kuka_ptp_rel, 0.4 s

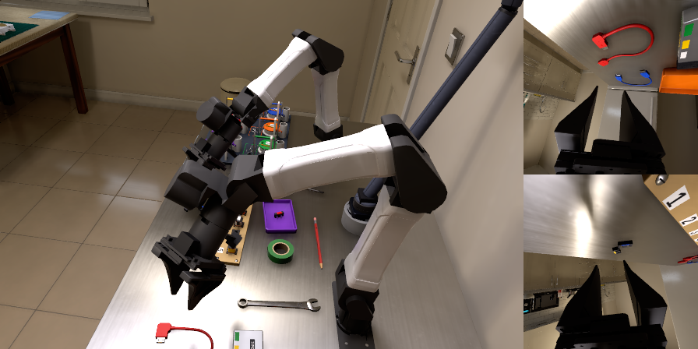R joints 33 14 115 6 85 -8, 435 -43 868, 54 46 -71, -68 73 -3, 41. L joints 1 -9 120 38 122 45, 385 360 939, 45 53 -72, -79 61 -5, 41. Camera 261 778 1511, 1 -81 -58, -100 -5 6

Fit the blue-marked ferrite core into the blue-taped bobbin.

R: PTP_REL {A1 1.54, A2 0.65, A3 -1.51, A4 0.91, A5 -4.93, A6 -3.92}
